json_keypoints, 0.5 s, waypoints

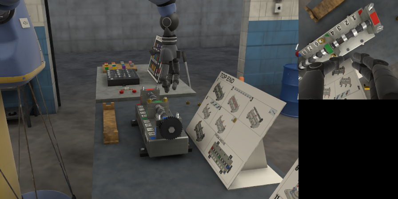R 765 -248 205, 0 1 -100, 54 84 1, 23, tips 0 -23 176, 15 22 178, -15 22 178. Base. Camera 561 -1335 513, 10 94 -31, 99 -11 -2
{"arm": {"points": [764.5, -249.1, 325.5, 753.3, -266.5, 205.3, 776.3, -230.3, 205.6], "thumb": [0.0, -23.4, 176.3], "index": [15.2, 22.1, 178.0], "middle": [-15.2, 21.9, 178.0]}, "base": [0.0, 0.0, 0.000]}

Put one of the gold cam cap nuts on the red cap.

{"arm": {"points": [792.1, -144.5, 295.5, 797.9, -164.9, 175.4, 788.3, -122.7, 175.6], "thumb": [0.0, -23.8, 176.4], "index": [15.2, 22.9, 177.9], "middle": [-15.2, 22.0, 177.8]}}
